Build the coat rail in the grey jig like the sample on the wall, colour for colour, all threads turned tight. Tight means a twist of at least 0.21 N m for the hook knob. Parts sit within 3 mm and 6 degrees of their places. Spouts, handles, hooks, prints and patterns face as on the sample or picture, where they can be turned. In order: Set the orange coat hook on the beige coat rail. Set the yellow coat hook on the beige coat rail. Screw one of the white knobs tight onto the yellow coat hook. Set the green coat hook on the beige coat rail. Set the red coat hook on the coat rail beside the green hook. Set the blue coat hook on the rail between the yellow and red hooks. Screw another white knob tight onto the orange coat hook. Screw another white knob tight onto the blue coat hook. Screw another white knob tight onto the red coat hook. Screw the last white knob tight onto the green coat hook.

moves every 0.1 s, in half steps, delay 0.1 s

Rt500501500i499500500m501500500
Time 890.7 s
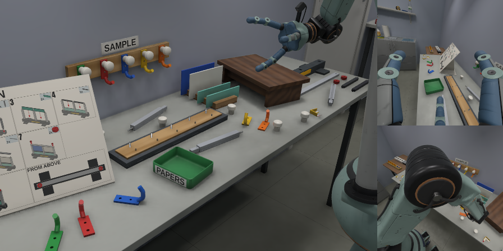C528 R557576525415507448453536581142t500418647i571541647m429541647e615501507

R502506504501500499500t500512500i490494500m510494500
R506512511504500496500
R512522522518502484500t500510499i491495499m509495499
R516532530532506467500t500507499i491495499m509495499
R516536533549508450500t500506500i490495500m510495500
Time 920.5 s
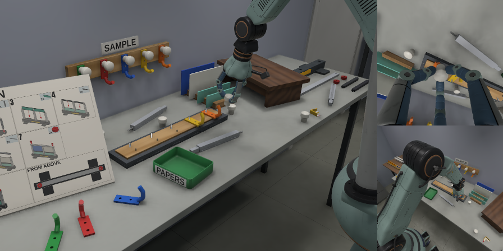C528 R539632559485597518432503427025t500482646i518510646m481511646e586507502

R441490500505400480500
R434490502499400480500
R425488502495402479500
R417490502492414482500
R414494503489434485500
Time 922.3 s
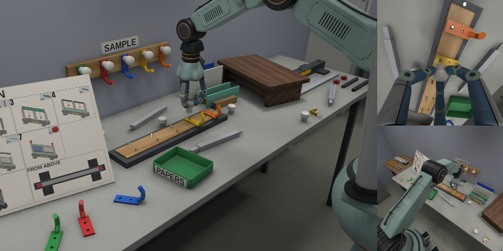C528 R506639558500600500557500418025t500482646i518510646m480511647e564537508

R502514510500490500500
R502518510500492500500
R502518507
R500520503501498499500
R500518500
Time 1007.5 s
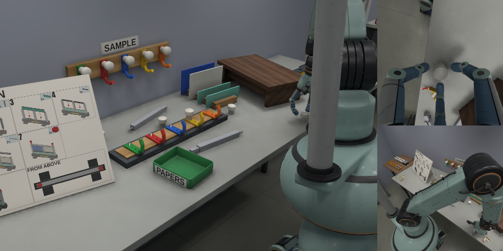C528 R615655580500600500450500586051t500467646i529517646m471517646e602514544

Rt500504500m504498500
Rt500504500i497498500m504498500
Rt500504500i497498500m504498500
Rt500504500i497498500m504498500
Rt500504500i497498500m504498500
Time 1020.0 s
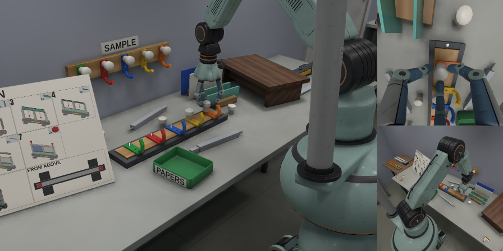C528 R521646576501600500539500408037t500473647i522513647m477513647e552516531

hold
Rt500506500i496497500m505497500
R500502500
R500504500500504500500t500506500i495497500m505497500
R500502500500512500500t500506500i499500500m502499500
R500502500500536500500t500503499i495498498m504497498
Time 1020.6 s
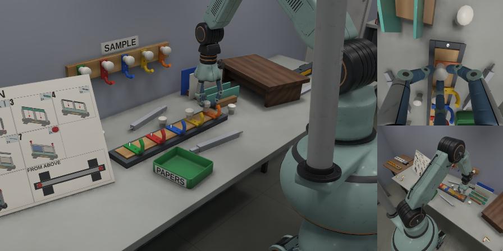C528 R521646576501600500538500408028t500479647i520511647m481511647e552516531

R500502500500564500500t500509496i487493494m512492494
R500502500502592499500t500514492i480489489m519488489
R500502500502612499500t500516492i478488488m520487488
R499500498502620499500
R499500498500620500500i478490488m519488489
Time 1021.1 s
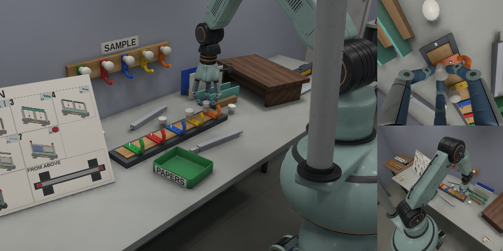C528 R521647576500600500473500404025t500481646i519510646m483510646e552516531

R499500498500620500500
R500500500502620499500
R497500500502620499500
R497500500500620500500
R498500501500620500500
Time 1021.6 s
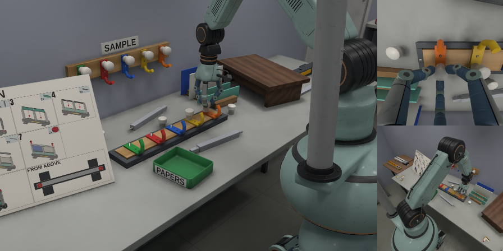C528 R521647576500600500402500482025t500480646i519509646m483510646e553516531

R498500501502620499500i479491489
R497500500502620499500
R498500501500620500500
R498500501500620500500
R497500502502622499500
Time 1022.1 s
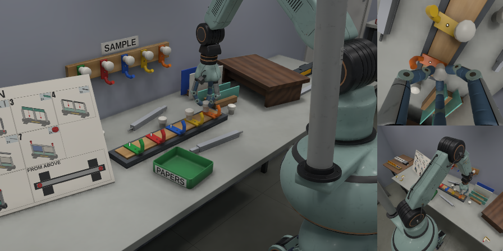C528 R522647576500600500441500581025t500480646i518510646m482510646e553516531

R497500502502622499500
R498500501502620499500
R498500501502620499500
R498500501503620500500
R500500503503620500500
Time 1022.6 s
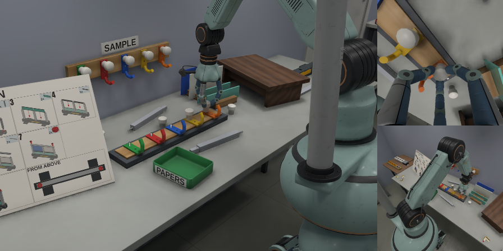C528 R521647576500600500548500588025t500480646i518510646m482510646e552516531

R500502503500620500500
R500500503500618500500
R500500503502612499500
R498500501502570499500
R500500500500524500500
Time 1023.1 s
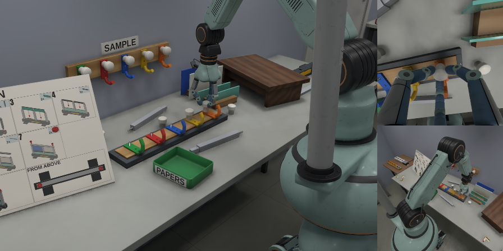C528 R521647576500600500600500497025t500480646i518510646m482510646e552516531

hold
R500500500500500500500
hold
Rt500512494i485492492m516492492
Rt500504498i495497498m506497498
R501498502t500499500i501500500m499500500
R501498502500494500500t500497500i502501500m497501500
R500498500500484500500t500496500i504502500m496502500
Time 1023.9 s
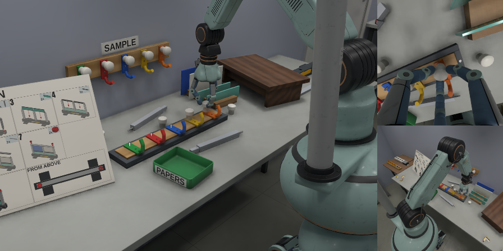C528 R521647576500600500599500487027t500479646i519511646m481511647e553516531

R500496500500458500500i503502500
R500496500500428500500t500497500i501501500
R500498500500406500500i500501500
R500500500498390501500i500501500m500501500
R500500500498384501500t500499500
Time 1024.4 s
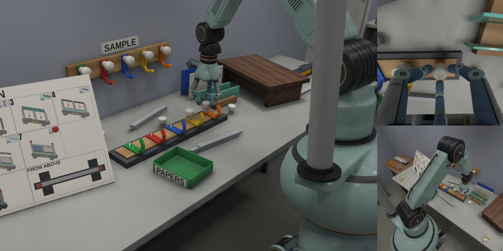C528 R521646576500600501593500536036t500475646i522513646m477512647e553516531

R500500500498382501500i501500500
R500500500500382500500
R500500500500380500500
R500500500498382501500
R500500500498382501500
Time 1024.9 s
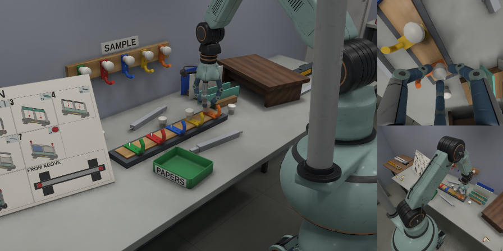C528 R521646576500600501510499600037t500474646i523513646m477513647e553516531

R500500500498380501500
R500500500500380500500
R500500500500382500500
R500500500498382501500
R500500500498382501500
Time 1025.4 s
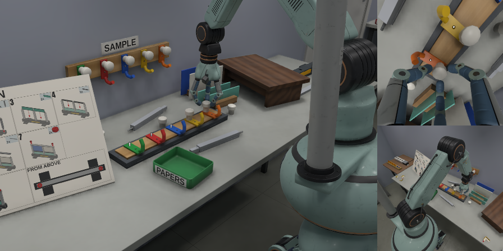C528 R521646576500600500415500553037t500474646i523513646m477513647e553516531

R500500500500380500500
R500500500500380500500
R500500500498382501500
R500500500498382501500
R500500500500380500500
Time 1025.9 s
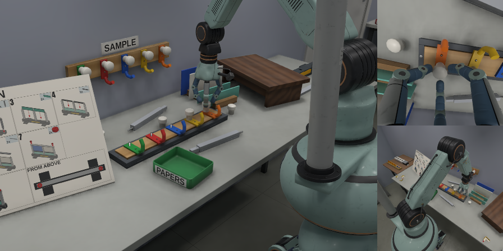C528 R521646576500600500415500448037t500474646i523513646m477513647e553516531

R500500500500382500500
R500500500500380500500
R500502500498382501500
R500504500498390501500
R500504500500432500500
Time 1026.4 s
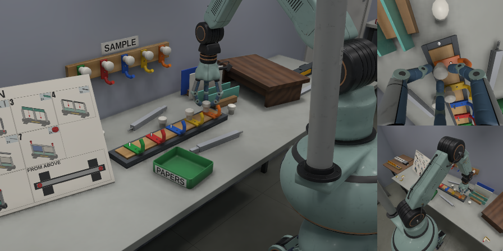C528 R521646576500600500510500401037t500474646i523513646m477513647e553516531

hold
hold
hold
Rt500505500i496498500m505497500
R500502500
R500502500500504500500t500505500i496498500m505497500
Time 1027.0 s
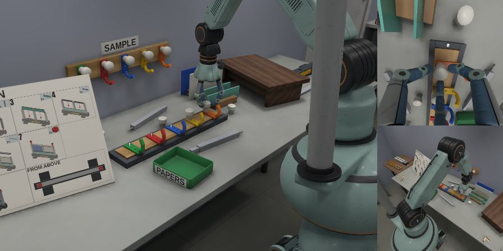C528 R521646576501600500539500408035t500475647i522513646m478513647e552516531

R500502500500512500500t500505500i498499500m505497500
R500502500500536500500t500501500m502499499
R500502500500564500500t500506497i491495496m509494495
R500502500500590500500t500512494i483491491m516490490
R500500500502608499500t500511495i484492492m514491492
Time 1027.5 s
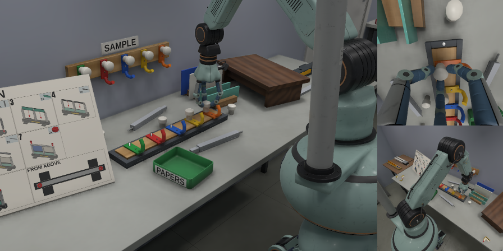C528 R521647576500600500513500401027t500479647i520511647m482511647e552516531

R500500500502618499500t500512495i483492492m515490492
R500500500500620500500t500514494i481491491m517489491
R500500500500622500500t500515492i479490489m519488489
R500500500502618499500
R500500500502620499500
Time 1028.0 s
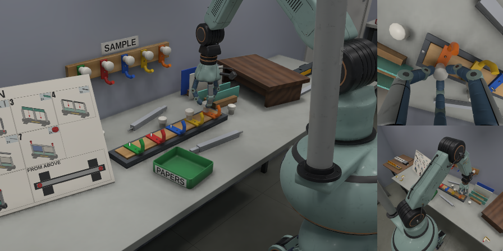C528 R521647576500600500419500442025t500480646i519510646m483510646e553517531

R499500498500620500500t500515493
R499500498500620500500
R499500498500618500500
R497500500502620499500
R497500500500620497500
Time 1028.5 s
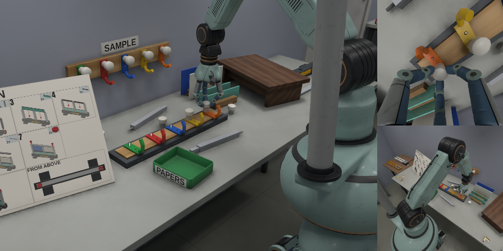C528 R521647576499600500412500547025t500479646i518510646m483509646e553516531

R497500500500620500500
R497500500500620500500
R497500500500620500500
R497500500502620499500
R498500501502620499500i482490490
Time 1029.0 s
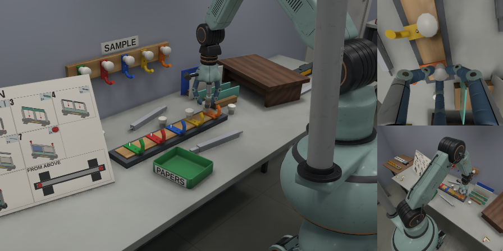C528 R522647576500600500504500600025t500479646i518510646m482509646e553516531

R497500502502620499500
R497500502502620499500
R497500502502620499500
R498500501501618502500
R498500501503610500500
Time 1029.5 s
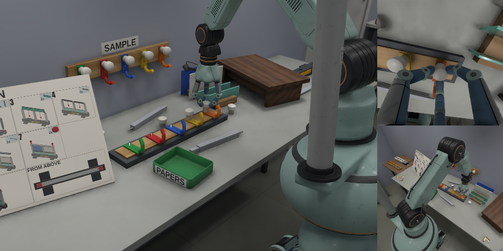C528 R521647576501600500592499539025t500480646i518510646m483509646e552517531

R500500503502572499500
R498500504500526500500
hold
R500500503
Rt500512495i486492493m515492493
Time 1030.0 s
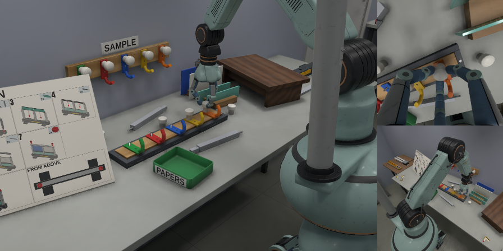C528 R521647576500600500599500486025t500480646i518510646m483509646e552517531

R500498503t500504498i495497498m505497498
Rt500499500i501500500m499500500
R500498503500492500500t500497500i503501500m498501500
R498496501500482500500t500496500i503502500m498501500
R498496501500458500500i502501500m499501499
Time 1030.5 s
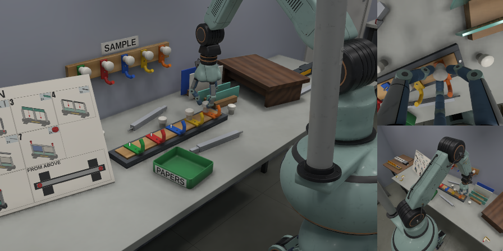C528 R521647576500600500599500488029t500478646i520511646m480511647e552516531

R500496500500428500500t500499500
R500498500498404501500
R500500500498388501500
R501500502498384501500
R500500500498380501500
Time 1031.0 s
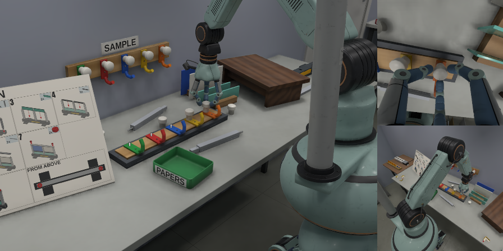C528 R521646576500600500583500555033t500475646i522512646m479512646e553516531

R500500500500380503500
R500500500501380502500t500499500m499501500
R500500500500380500500
R500500500500380500500
R500500500498380501500t500499500i501501500m499501500
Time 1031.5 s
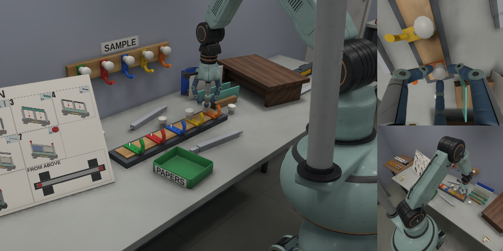C528 R521646576500600500487500599034t500475646i522512646m478512646e553516531

R500500500498382501500
R500500500500382500500
R500500500500382500500
R500500500500382500500
R500500500498382501500
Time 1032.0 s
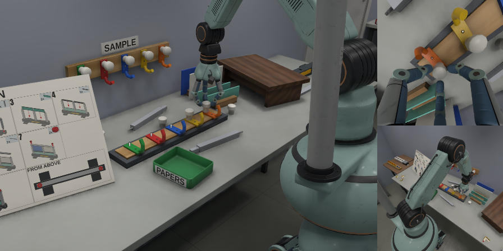C528 R521646576500600500405500532036t500474646i523513646m477513646e553516531

R500500500498380501500
R500500500500382500500
R500500500500382500500
R500500500500380500500
R500500500500382500500
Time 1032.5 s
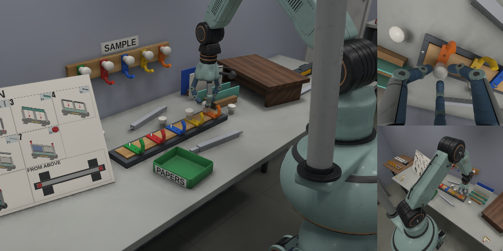C528 R521646576500600500429500429037t500474646i523513646m477513646e553516531

R500500500498380501500
R500502500498382501500
R502504499500390500500
R502502499500432500500
R500500500500476500500
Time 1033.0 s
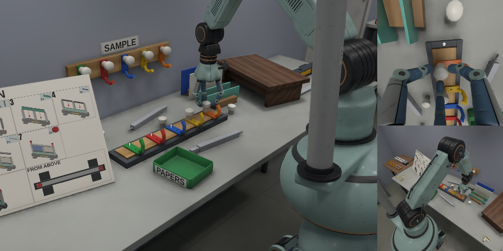C528 R521647576501600500530500405037t500474646i523513646m477513646e552516531

hold
hold
R500502500t500504500i496498500m504498500
hold
R500502500500504500500i496498500
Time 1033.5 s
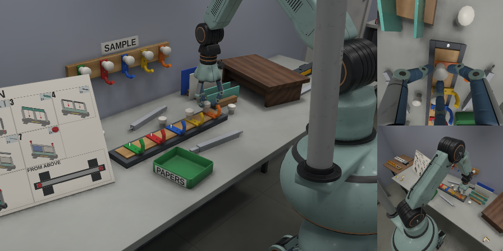C528 R521647576501600500540500408033t500476646i521512646m479512646e552516531

R500502500500512500500t500504500i496498500m504498500
R500502500500536500500i501500500m499500500
R500502500500564500500t500499501i499499500m500499500
R500502500500590500500t500505498i491496496m508495496
R500500500502610499500t500511495i482491492m516491492
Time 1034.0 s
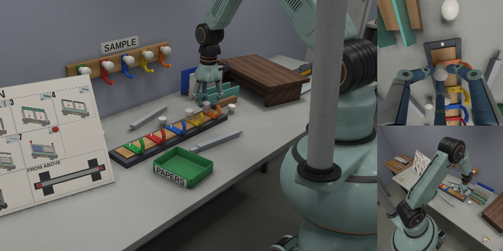C528 R521647576500600500505500400029t500478647i520511647m480511647e552517531

R500500500502618499500t500516492i478489488m520488489
R498500501502620499500
R498498501500620500500t500514493i479491489m518489490
R497498500500618500500
R498500501502620499500
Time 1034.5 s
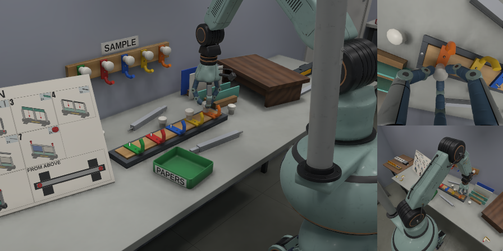C528 R521647576500600499413500450025t500480646i519509646m483510646e552517531

R498500501502620499500i479492489
R498498501502618499500
R498498501500618500500
R498500501500622500500
R498500501502620499500
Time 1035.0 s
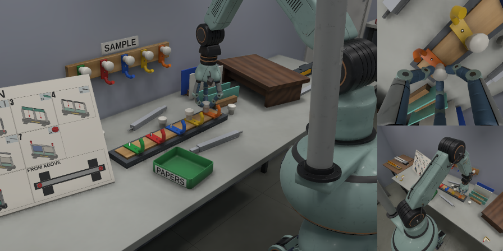C528 R521647576500600499417500556025t500480646i518509646m482510646e552517531

R498500501502618499500
R498500501502620499500
R500500500502620499500
R500500500502620499500
R498500501500622500500
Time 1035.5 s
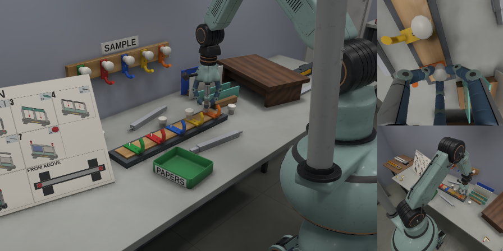C528 R521647576500600500514500599025t500480646i518509646m482510646e552517531

R498500501500622500500
R498500501502618499500
R498500501502618499500
R500500500502620499500
R500500500502614499500
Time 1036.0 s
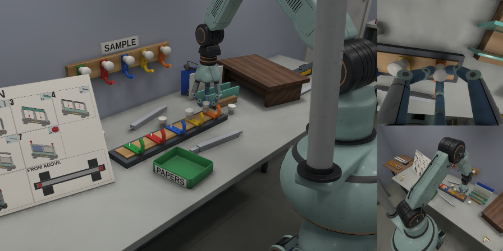C528 R521647576500600500591500541025t500480646i518510646m482510646e552517531

R498498501500570500500
R498498501500526500500
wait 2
R500498500t500511495i484494493m514492493
Rt500504499i495498498m505497498
R500496500501494502500t500499500i501500500m499500500
